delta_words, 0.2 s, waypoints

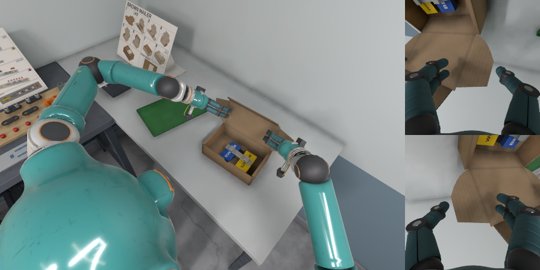R 286 594 425, 8 62 78, -91 -27 31, 87, tips 0 -53 146, 12 52 147, -12 52 147. L 76 593 588, 75 61 26, -50 27 82, 88, tips 0 53 146, 12 -52 147, -12 -52 146. Base. Camera 759, 2 80 61, 100 -2 0

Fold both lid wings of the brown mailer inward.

R down 5 away 9 tipaway 1 tipleft 1 close 9t500505500i500497500m500498500 L right 9 down 6 away 1 tipright 1 close 9t500494500i500502500m500503500
